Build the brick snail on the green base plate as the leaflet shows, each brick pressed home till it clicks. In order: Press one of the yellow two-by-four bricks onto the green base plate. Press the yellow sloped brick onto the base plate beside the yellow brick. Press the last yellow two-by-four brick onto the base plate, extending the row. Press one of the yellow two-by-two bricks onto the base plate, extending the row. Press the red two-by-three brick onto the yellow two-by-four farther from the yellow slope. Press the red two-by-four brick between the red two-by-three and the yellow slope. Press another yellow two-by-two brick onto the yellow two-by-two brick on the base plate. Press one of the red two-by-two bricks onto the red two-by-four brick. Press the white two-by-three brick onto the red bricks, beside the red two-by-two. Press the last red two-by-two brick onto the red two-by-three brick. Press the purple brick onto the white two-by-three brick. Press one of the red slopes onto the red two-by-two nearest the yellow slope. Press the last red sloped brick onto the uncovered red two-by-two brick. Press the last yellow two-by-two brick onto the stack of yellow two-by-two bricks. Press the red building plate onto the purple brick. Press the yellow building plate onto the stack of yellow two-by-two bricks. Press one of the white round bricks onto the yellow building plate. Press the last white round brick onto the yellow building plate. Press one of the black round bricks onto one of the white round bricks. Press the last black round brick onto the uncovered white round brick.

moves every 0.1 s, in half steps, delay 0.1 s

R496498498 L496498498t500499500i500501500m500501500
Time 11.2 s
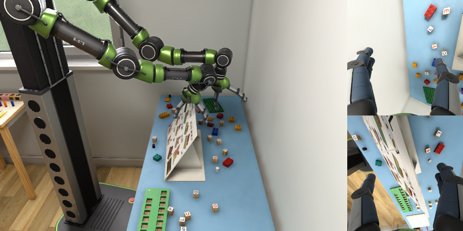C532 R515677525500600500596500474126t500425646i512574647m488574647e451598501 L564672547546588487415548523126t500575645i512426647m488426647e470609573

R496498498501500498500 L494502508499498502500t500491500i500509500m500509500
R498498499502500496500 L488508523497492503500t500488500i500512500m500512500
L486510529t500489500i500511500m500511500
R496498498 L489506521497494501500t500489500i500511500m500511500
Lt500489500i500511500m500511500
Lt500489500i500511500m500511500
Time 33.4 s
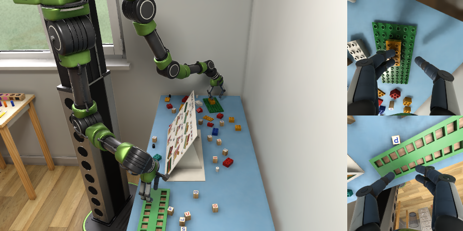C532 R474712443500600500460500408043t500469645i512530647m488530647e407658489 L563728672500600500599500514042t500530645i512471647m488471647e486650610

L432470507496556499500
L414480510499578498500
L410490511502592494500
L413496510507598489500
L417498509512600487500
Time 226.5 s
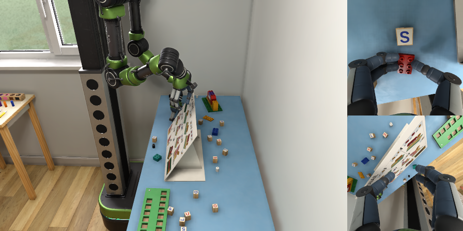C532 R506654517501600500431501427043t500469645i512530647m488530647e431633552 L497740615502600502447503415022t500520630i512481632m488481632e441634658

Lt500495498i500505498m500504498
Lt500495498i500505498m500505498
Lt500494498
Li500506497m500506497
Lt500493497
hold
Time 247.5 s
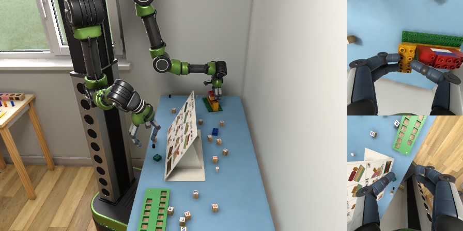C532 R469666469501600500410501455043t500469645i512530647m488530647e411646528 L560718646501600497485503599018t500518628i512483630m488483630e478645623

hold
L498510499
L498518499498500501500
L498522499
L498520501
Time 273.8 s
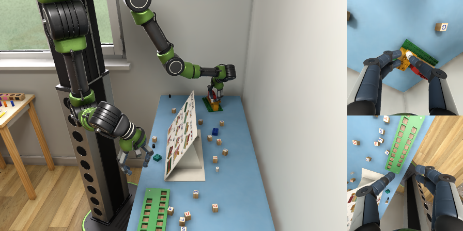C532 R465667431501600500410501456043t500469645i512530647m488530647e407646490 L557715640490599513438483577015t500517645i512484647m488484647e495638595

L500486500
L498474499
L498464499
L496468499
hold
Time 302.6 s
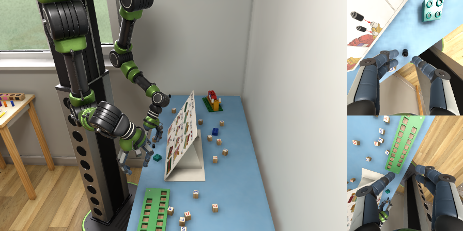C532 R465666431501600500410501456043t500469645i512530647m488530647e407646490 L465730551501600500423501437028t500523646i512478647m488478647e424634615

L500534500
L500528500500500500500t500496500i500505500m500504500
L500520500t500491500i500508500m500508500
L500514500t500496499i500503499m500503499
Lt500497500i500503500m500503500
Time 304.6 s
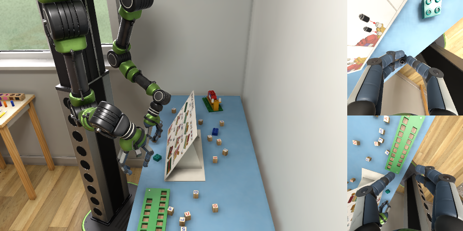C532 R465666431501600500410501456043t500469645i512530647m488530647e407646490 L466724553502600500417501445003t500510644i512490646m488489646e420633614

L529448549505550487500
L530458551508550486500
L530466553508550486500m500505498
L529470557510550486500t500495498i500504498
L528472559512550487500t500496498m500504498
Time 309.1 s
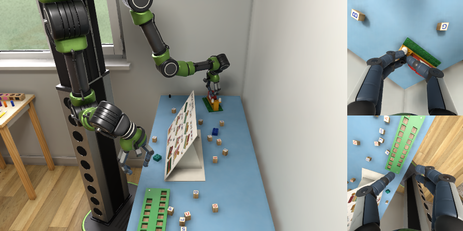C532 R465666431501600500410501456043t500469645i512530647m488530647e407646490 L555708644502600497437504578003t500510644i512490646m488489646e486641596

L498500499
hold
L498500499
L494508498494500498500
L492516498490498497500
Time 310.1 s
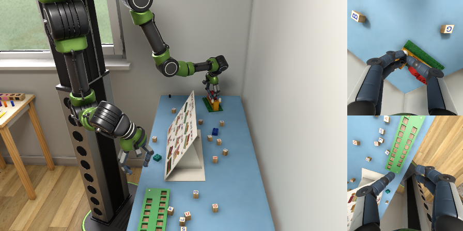C532 R465666431501600500410501456043t500469645i512530647m488530647e407646490 L554712644504600491436509577003t500510644i512490646m488489646e487640597

L501504502
L500504500
hold
hold
L498500499
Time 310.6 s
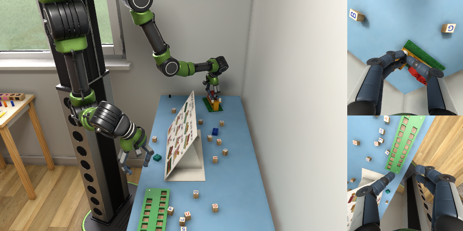C532 R465666431501600500410501456043t500469645i512530647m488530647e407646490 L554713644504600491436509577003t500510644i512490646m488489646e487640598

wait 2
L498502499
L498504499
hold
L498504499t500495498i500505498m500506498
L498502499t500498499i500502499m500502499
L498500499t500501500i500499500m500499500
L498498499t500502500i500497500m500498500
L498496499t500503500i500496500m500496500
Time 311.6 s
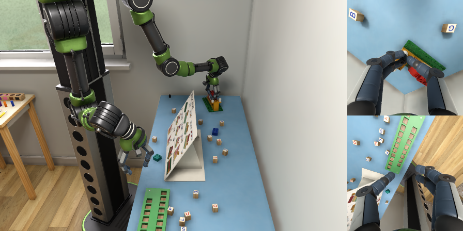C532 R465666431501600500410501456043t500469645i512530647m488530647e407646490 L554714644504600491436509577005t500511644i512490646m488488646e487640598

L498486499t500504500i500495500m500496500
L498472499502502501500t500507500i500493500m500494500
L501458498511502505500t500506501i500494501m500494501
L504452491522500512500t500502501i500498501m500498501
L514456479532500521500t500496500i500504500m500503500
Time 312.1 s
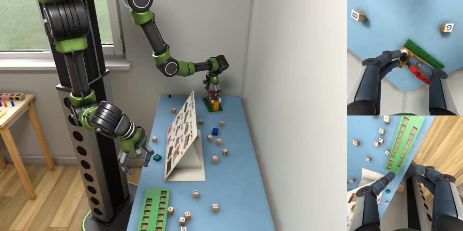C532 R465666431501600500410500456043t500469645i512530647m488530647e407646490 L555711644503600493437508577018t500518645i512482646m488482646e487640597

L523466467537500524500t500498500i500503500m500503500
L522478471530500520500t500497499i500503499m500503499
Lt500493497i500506498m500506498
Lt500501500i500500501m500501500
Lt500502501i500499501
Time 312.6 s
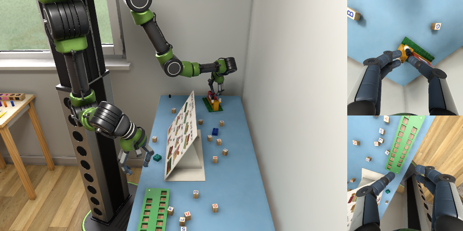C532 R465667431501600500410500456043t500469645i512530647m488530647e407646490 L558705640490599513437484576009t500513643i512487645m488486645e493639594

hold
hold
hold
hold
L498508499
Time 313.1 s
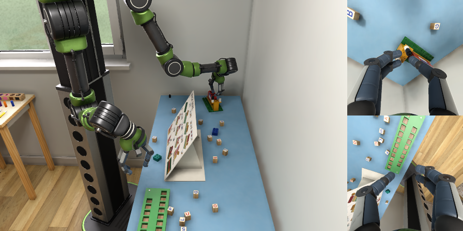C532 R465666431501600500410501456043t500469645i512530647m488530647e407646490 L558704640490599513437483576014t500516645i512485647m488485646e493639594

L496516499
L496522499
L496520499
L498518499
L498516499
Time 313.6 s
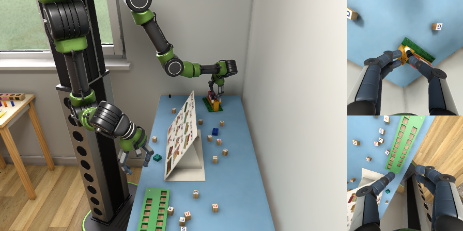C532 R465666431501600500410501456043t500469645i512530647m488530647e407646490 L558708640490599513437483576014t500516645i512485647m488485646e493638594

L498516501
L496516501
Lt500501501
hold
L498508499498500501500
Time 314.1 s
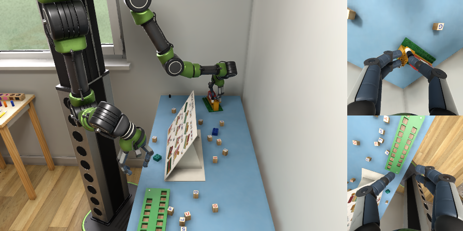C532 R465667431501600500410501456043t500469645i512530647m488530647e407646490 L558709640490599514437483576013t500515644i512485647m488485646e494638594

L498502499t500502502
L498496499
L498490501t500502502
L496478501t500502501
L496466501
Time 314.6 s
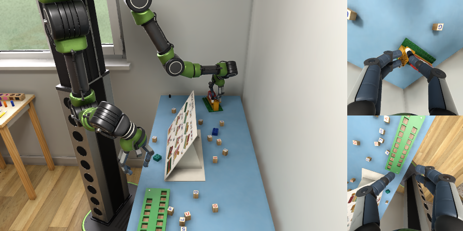C532 R465666431501600500410500456043t500469645i512530647m488530647e407646490 L558708640489599513437483576015t500517647i512485647m488485646e494638594

L496468499t500500499
Lt500499499
hold
hold
hold
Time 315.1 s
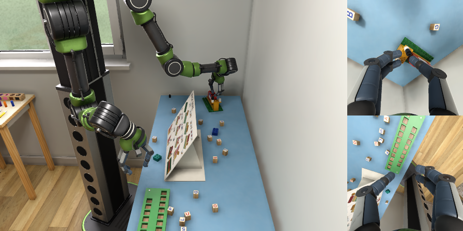C532 R465666431501600500410501456043t500469645i512530647m488530647e407646490 L558705640489599513437483576015t500517646i512485647m488485646e493638594

L490486506t500504500i500495500m500495501
L478478515501498498500t500506500i500493500m500493501
L452484535499494498500
L428500554499490496500m500496500
L405518571497486495500
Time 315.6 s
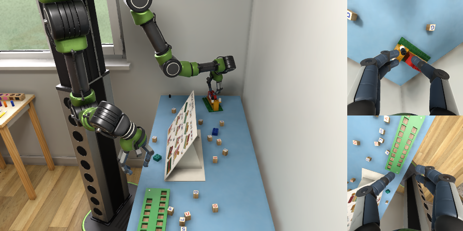C532 R465666431501600500410501456043t500469645i512530647m488530647e407646490 L552703644490599512435484575027t500523646i512479647m488479647e488640594

L395530580498482493500
L387536584498478493500
L385540584498476493500
L385540586498474493500
L383540585496472493500
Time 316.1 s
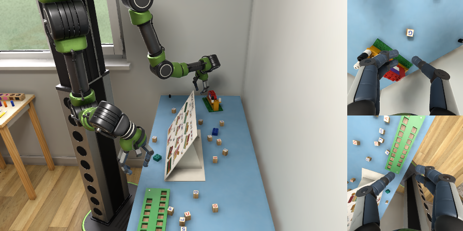C532 R465666431501600500410501456043t500469645i512530647m488530647e407646490 L531710661493599508425489565028t500523646i512478647m488478647e477643597

L383540585496472493500
L383540585496472493500
L385540586496472493500
L385540586495474495500
L385540586495474495500
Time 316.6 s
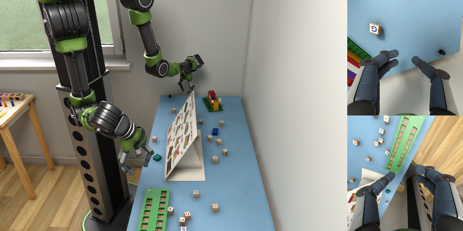C532 R465666431501600500410501456043t500469645i512530647m488530647e407646490 L508718678497600503413496550028t500523646i512478647m488478647e473643602

L385540584495476495500
L391536579497480495500
L401532571499484498500
L421526556499488498500
L442520541
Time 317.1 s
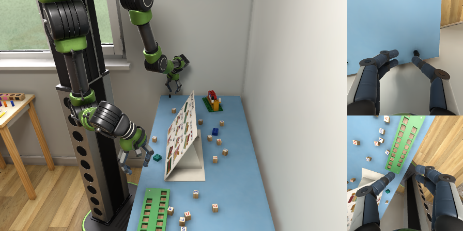C532 R465666431501600500410501456043t500469645i512530647m488530647e407646490 L490725692500600500408500538028t500523646i512478647m488478647e471641610

L465510524500494500500
hold
hold
hold
hold
hold
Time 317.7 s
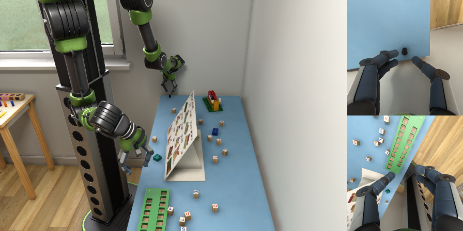C532 R465666431501600500410501456043t500469645i512530647m488530647e407646490 L484727696500600500406500535028t500523646i512478647m488478647e470639615

hold
hold
L499498498
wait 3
L499512498
L499524498
L499534498
L498536499
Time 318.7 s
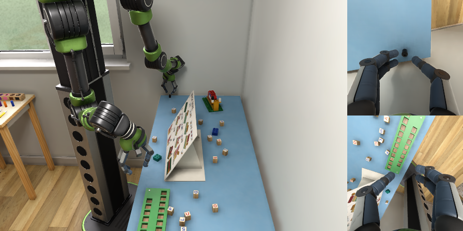C532 R465666431501600500410501456043t500469645i512530647m488530647e407646490 L484730696500600500406500535028t500523646i512478647m488478647e471639617

L498532499
L498526499t500495500i500504500m500505500
L499520498t500491500i500508500m500508500
L498514499t500496499i500503499m500504499
Lt500497500i500503500m500503500
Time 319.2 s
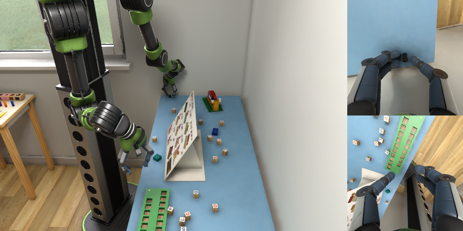C532 R465666431501600500410501456043t500469645i512530647m488530647e407646490 L484735696500600500406500535018t500517646i512482647m488483647e472638619

L498502499t500495500i500505500m500505500
Lt500496500i500504500
Lt500496500i500505500
Lt500496499i500503499m500503499
Lt500492497i500506498m500506498
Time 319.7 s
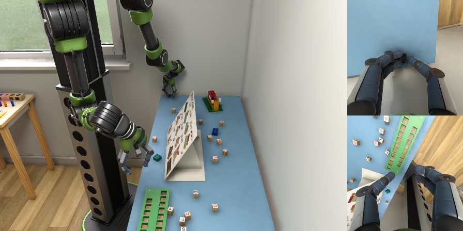C532 R465666431501600500410501456043t500469645i512530647m488530647e407646490 L484736696500600500406500535009t500513646i512487647m488488647e472637620

Lt500488494i500509496m500510496
Lt500490495m500508496
L498496499t500492497m500507497
L498480499t500492497i500509497m500507497
L501460498t500491496i500510496m500508497
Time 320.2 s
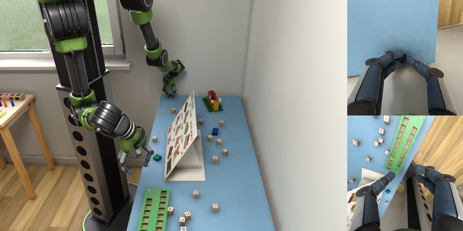C532 R465666431501600500410501456043t500469645i512530647m488530647e407646490 L484736696500600500406500535004t500510644i512488646m488490646e472637620

L515434489500504500500
L535414476500506500500
L562414458499510498500
L587424442499514498500
L607440431499518498500
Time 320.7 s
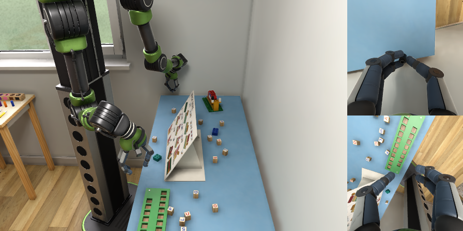C532 R465666431501600500410500456043t500469645i512530647m488530647e407646490 L490722692500600500408500538003t500509644i512488646m488491645e471641612

L617454425498522499500
L621464424498524499500
L623468422497526497500
L623470422497528497500t500491496i500509497
L623470422497528497500
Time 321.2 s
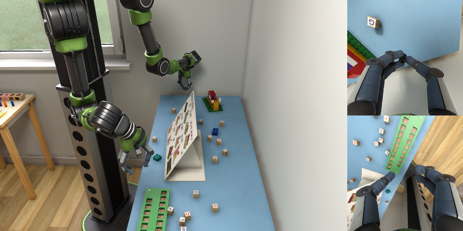C532 R465666431501600500410500456043t500469645i512530647m488530647e407646490 L516713676501600499416501554002t500509644i512488646m488492645e475642603

L623470422499528498500
L623470422499528498500
L621470422499526498500t500492497m500505498
L623468422499526498500
L621470422497524497500
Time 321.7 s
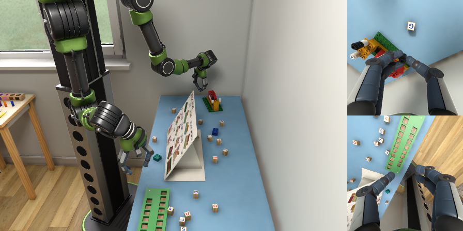C532 R465666431501600500410500456043t500469645i512530647m488530647e407646490 L539708662501600498426502567003t500509644i512487647m488492645e481641601

L621472424497522495500t500492497i500509496m500504498
L614482426499518498500t500493497m500503499
L604492434499514498500
L575510451i500508497
L545522470
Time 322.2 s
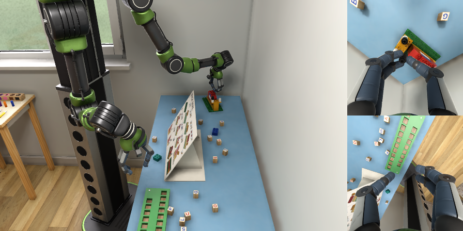C532 R465666431501600500410500456043t500469645i512530647m488530647e407646490 L563705647502600497436504577003t500510644i512487646m488491646e495637600

L518522486
hold
hold
hold
hold
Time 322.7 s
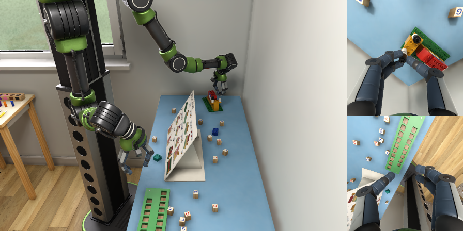C532 R465666431501600500410501456043t500469645i512530647m488530647e407646490 L566708645502600497437504577003t500510644i512487647m488491646e498635600

L498498501496500499500
L497500503492500500500t500494498
L497508503
L498516501494500500500
L499520502
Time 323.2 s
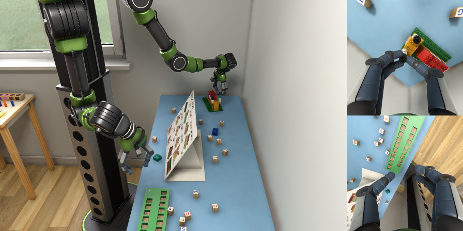C532 R465666431501600500410501456043t500469645i512530647m488530647e407646490 L566709646502600493437507577004t500510644i512487647m488491646e498635601

L499518502
L499514502t500494498i500507497m500503499
L500510500
L500506500t500495498i500506498m500502499
L502504501
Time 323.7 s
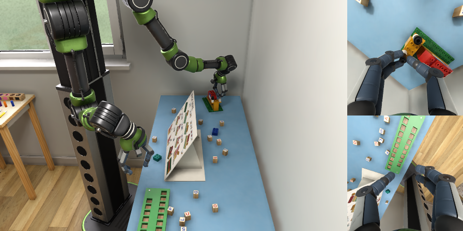C532 R465666431501600500410501456043t500469645i512530647m488530647e407646490 L566713646502600492437507577004t500511645i512488646m488490646e500634602

Li500505498
L500502500
Lm500504499
Lt500494498
Lt500494497i500506498m500505498
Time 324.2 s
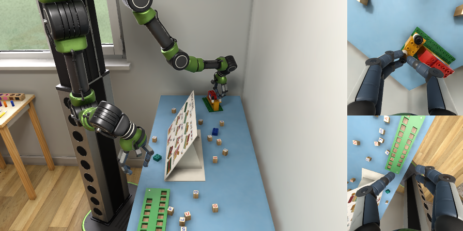C532 R465666431501600500410501456043t500469645i512530647m488530647e407646490 L567713646502600492437507577005t500510645i512488646m488490646e500633603

hold
hold
L498498501t500493497
L498496501t500491497i500508497m500507498
L496494499504500499500t500490496i500509497m500508497
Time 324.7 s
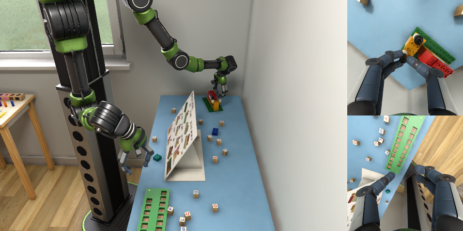C532 R465666431501600500410501456043t500469645i512530647m488530647e407646490 L567713646502600492437507577004t500510644i512488646m488490646e500633603

L496494499507500498500
L497496497m500507497
L498500499t500492497i500508497m500506498
Lt500493497i500507497m500505498
L500502500
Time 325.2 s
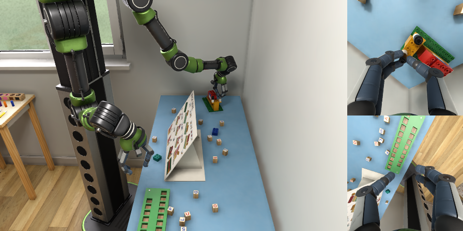C532 R465666431501600500410501456043t500469645i512530647m488530647e407646490 L566713646503600495437506577004t500510644i512488646m488490646e499634602

L500502500t500494498i500506498m500504498
hold
L498502499i500505498
hold
hold
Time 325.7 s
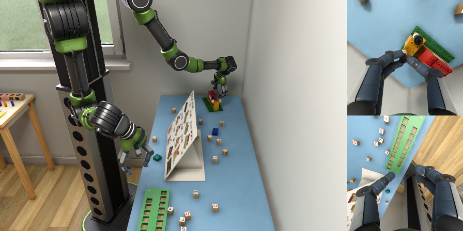C532 R465666431501600500410501456043t500469645i512530647m488530647e407646490 L567713646503600495437506577004t500510645i512488646m488490646e500634602

L498502499
L498504499t500493497i500506498m500505498
L498506499
L496506499t500495498i500505499m500504499
L498502499t500498500i500502500m500501500
L498498499t500501500i500499500m500499500
